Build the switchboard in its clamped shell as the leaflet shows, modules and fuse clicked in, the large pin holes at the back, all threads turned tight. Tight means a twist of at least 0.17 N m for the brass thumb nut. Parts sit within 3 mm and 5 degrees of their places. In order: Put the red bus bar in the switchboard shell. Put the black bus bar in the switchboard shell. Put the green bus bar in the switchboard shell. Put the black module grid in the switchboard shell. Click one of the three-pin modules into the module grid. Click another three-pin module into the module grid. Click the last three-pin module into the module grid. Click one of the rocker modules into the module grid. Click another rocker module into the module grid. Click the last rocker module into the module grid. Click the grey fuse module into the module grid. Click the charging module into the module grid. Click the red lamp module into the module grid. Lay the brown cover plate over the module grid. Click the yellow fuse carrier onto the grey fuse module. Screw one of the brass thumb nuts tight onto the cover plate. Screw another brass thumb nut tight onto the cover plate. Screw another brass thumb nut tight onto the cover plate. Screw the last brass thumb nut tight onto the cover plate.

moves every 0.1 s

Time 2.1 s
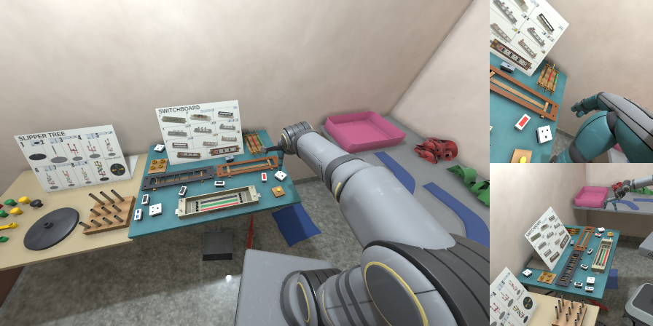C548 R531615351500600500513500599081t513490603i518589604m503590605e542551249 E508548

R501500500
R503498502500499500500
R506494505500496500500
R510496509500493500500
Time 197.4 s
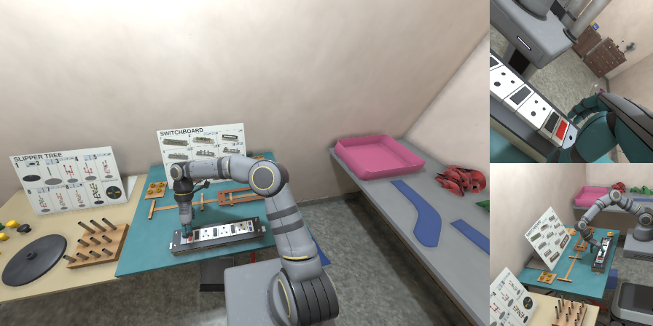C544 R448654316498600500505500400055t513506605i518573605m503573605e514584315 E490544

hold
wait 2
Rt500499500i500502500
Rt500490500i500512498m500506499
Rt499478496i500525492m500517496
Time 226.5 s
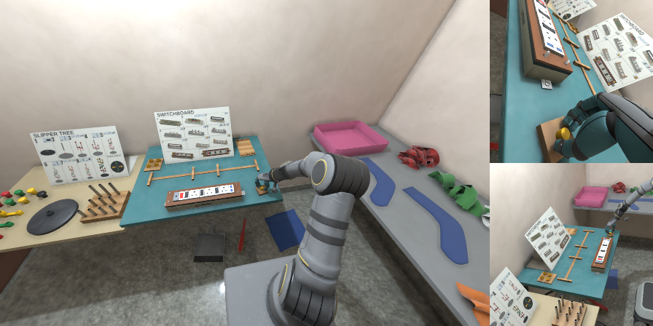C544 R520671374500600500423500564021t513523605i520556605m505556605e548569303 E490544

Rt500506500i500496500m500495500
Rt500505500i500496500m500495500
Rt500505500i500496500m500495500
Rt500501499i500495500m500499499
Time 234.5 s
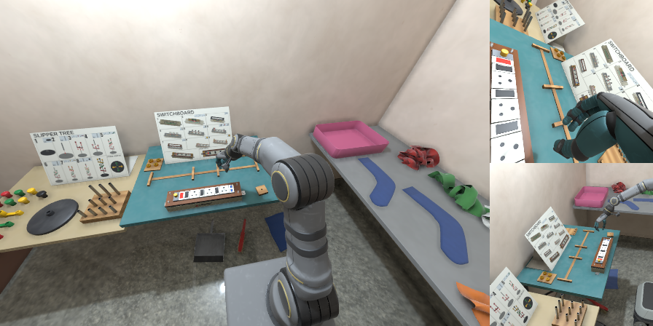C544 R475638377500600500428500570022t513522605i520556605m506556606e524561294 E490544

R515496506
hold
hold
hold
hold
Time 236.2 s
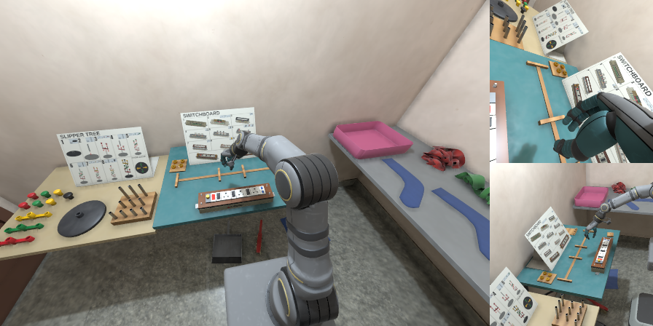C544 R479637378500600500429500570022t513522605i520556605m506556606e528561294 E490544

B515563500
B515566500
B516569501
B517571501
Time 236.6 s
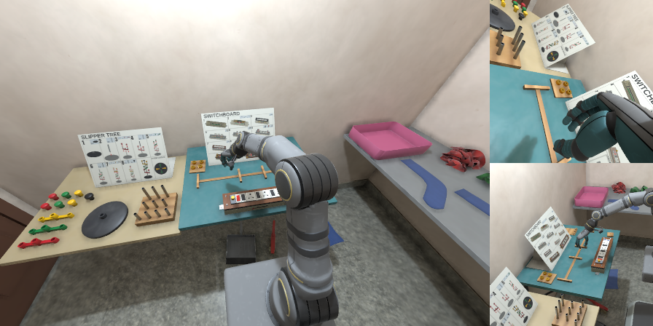C544 R479637378500600500429500570022t513522605i520556605m506556606e529561294 E490544

B517572500
B517572500
B517573500
B517572500
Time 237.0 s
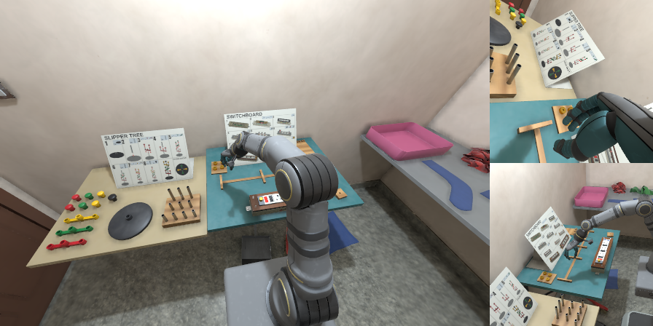C544 R479637378500600500429500570022t513522605i520556605m506556606e529561294 E490544

B517571500
B516569500
B516568500
B515565500
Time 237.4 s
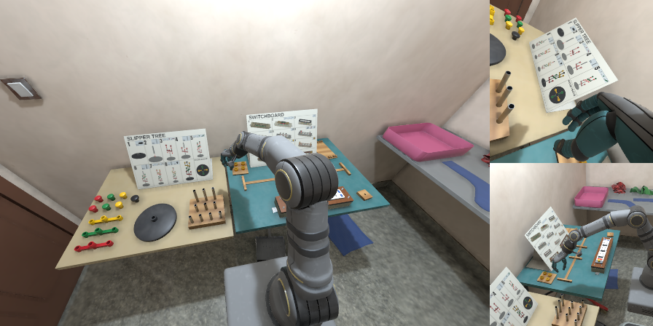C544 R479637378500600500429500570022t513522605i520556605m506556606e529561294 E490544

B514562500
B513558500
B513554500
B512549500
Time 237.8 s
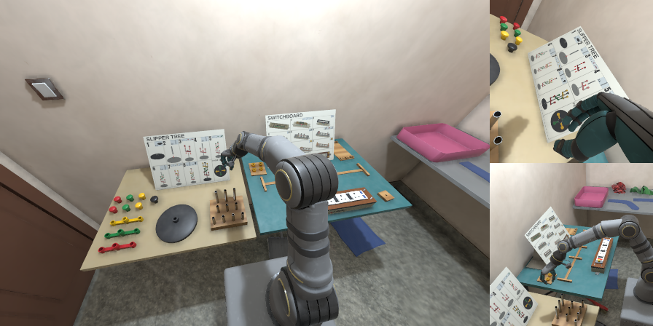C544 R479637378500600500429500570022t513522605i520556605m506556606e528561294 E490544

B510544500
B509539500
B508533500
B506527500
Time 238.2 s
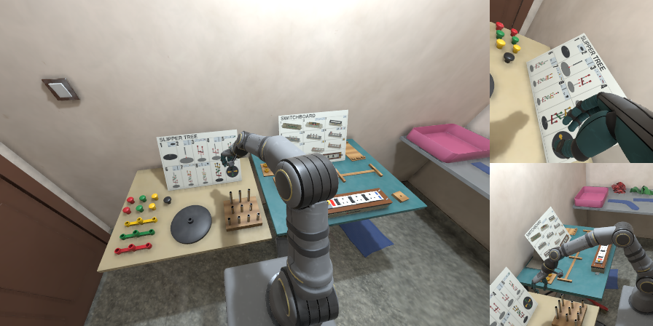C544 R479637378500600500429500570022t513522605i520556605m506556606e527561294 E490544

B505521500
B504515500
B502509500
hold
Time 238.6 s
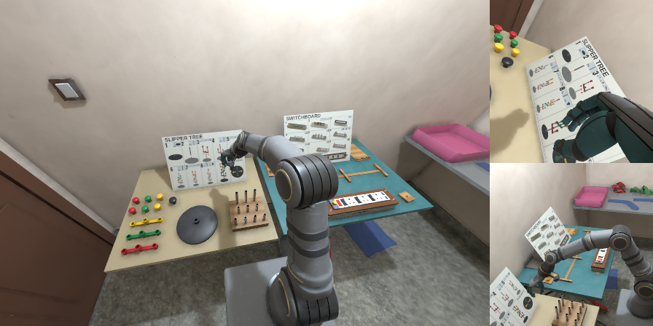C544 R479637378500600500429500570022t513522605i520556605m506556606e526561294 E490544

hold
hold
hold
R513501506500498500500t500499500i500501500m500501500
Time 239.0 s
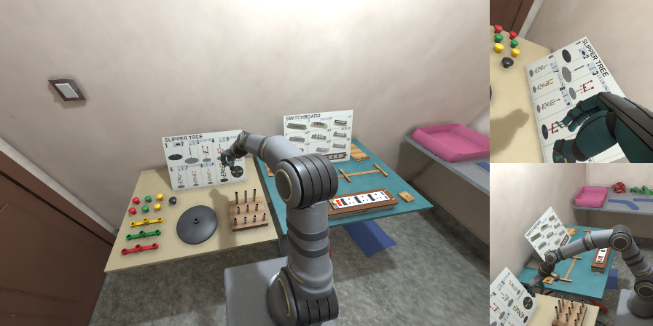C544 R479637378500600500429500570022t513522605i520556605m506556606e525561294 E490544

R527503513500496500500t500496500i500505500m500505500
R546506522500494500500
R558508528500493500500
R567510532500492500500
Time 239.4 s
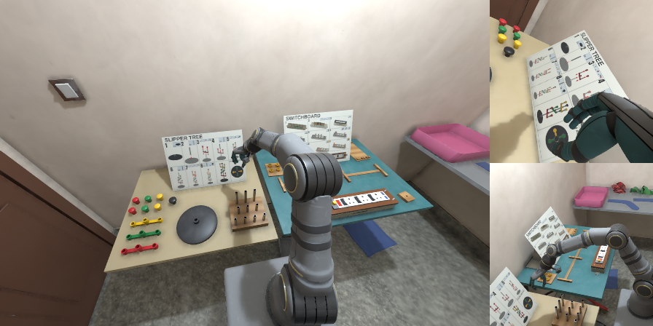C544 R494639386500600500424500565031t513518605i520561605m506561606e530564299 E490544

R570510534500491500500
R572510535500490500500
R572512534500490500500
R568521532500491500500
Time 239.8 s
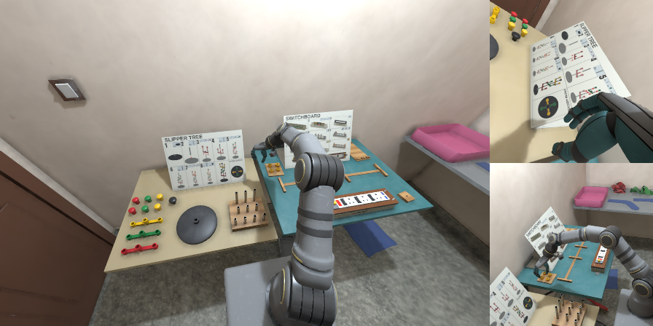C544 R518643398500600500417500556031t513518605i520561605m506561606e540573309 E490544

R561532529500493500500
R548546523500495500500
R535553516501497500500
R520548509501498500500
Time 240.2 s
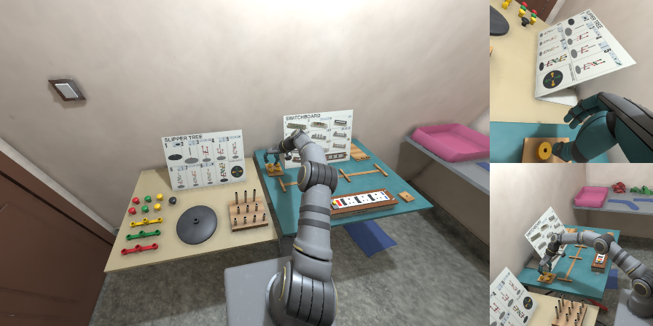C544 R534658405500600499414500550031t513518605i520561605m506561606e547590319 E490544

R510537505
R504521502
R501510501
hold
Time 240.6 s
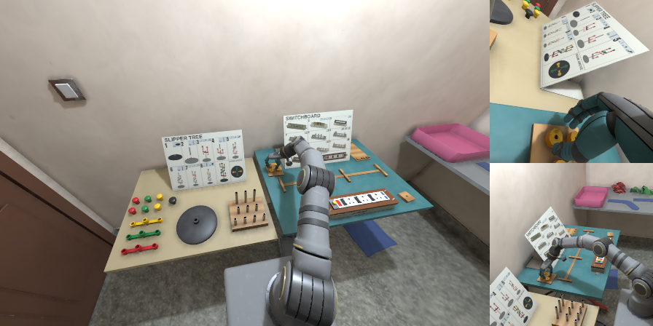C544 R536666406500600500413500550031t513518605i520561605m506561606e549596322 E490544

hold
hold
R500506500t500501500i500499500m500499500
R500513500
R500517500
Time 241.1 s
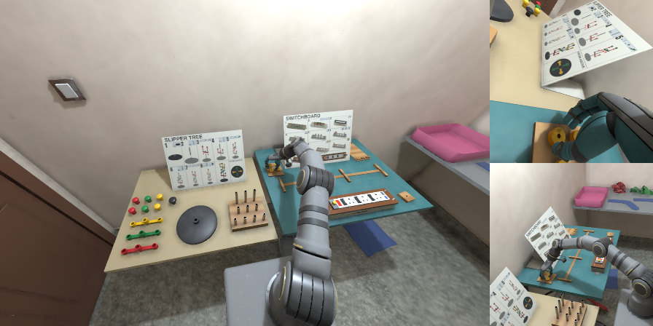C544 R535669406500600500413500550030t513518605i520561605m506560606e549597322 E490544

R500515500t500504500i500497500m500496500
R500509500t500506500i500495500m500494500
Ri500495500m500494500
Rt500505500i500495500m500494500
